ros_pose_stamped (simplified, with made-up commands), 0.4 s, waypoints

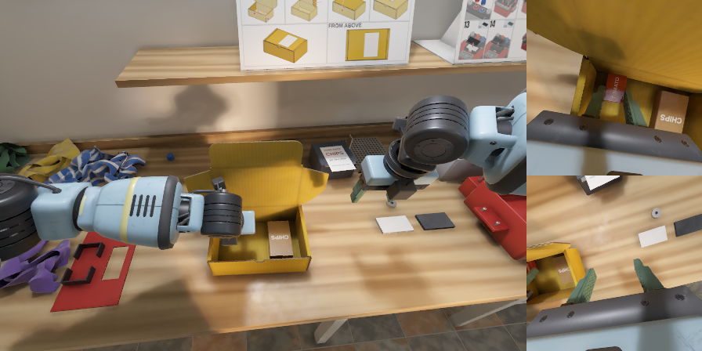R 484 -234 183, 24 0 -97, 2 -100 1, 67. L 493 76 41, 43 2 -90, 5 -100 0, 33. Base. Head 0 46. Camera 166 0 571, 70 0 -71, 0 -100 0
right_pose: {position: {x: 0.4845, y: -0.2342, z: 0.1832}, orientation: {x: 0.992, y: 0.011, z: 0.123, w: 0.003}}
right_gripper: {position: 0.0675}
left_pose: {position: {x: 0.4933, y: 0.0765, z: 0.0406}, orientation: {x: -0.975, y: -0.025, z: -0.222, w: 0.006}}
left_gripper: {position: 0.0331}
base: {forward: 0.0000, left: 0.0000, turn_left: 0.000}
head: {pan: -0.001, tilt: 0.795}

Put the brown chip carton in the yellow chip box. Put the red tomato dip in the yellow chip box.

right_pose: {position: {x: 0.4878, y: -0.3177, z: 0.2104}, orientation: {x: 0.994, y: 0.007, z: 0.106, w: 0.006}}
left_pose: {position: {x: 0.4926, y: 0.0769, z: 0.0271}, orientation: {x: -0.975, y: -0.025, z: -0.223, w: 0.006}}
left_gripper: {position: 0.0293}
head: {pan: -0.002, tilt: 0.795}
